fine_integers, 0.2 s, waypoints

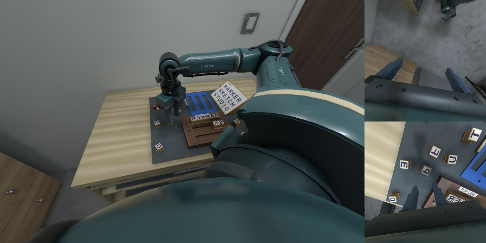R 372 -301 85, 1 0 -100, 7 -100 0, 36. L 349 431 148, 1 -1 -100, -95 30 -2, 110. Base. Head -46 46. Camera 85 -58 438, 48 -50 -72, -72 -69 0
37242,-30103,8485,31375,1066,138,3567,34866,43059,14805,-18544,25257,-199,11000,0,0,0,-8059,7983

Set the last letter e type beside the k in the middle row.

42925,-25485,6998,31100,-4695,216,3567,34925,43027,14749,-18508,25295,-179,11000,5,-6,-3,-8038,7980
